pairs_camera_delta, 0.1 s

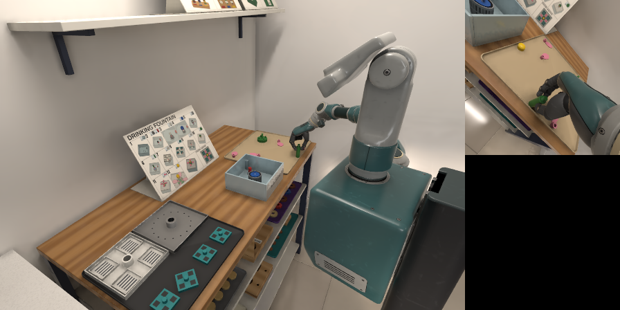R 334 -37 1346, 3 88 48, -96 -10 25, 14, tips 15 33 124, 24 61 125, 6 61 125, -10 40 61, -21 40 55. Base. Camera 1565, -3 -88 -48

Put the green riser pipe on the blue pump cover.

position x=+0 y=+0 z=+0 grip=-14 thumb thumb_x=+1 thumb_y=+5 thumb_z=-2 index index_x=-1 index_y=-3 index_z=+0 middle middle_x=+0 middle_y=-3 middle_z=-1 ring ring_x=+0 ring_y=+1 ring_z=-2 little little_x=+0 little_y=+0 little_z=-2 | base forward=+0 left=+0 turn_left=+0.0
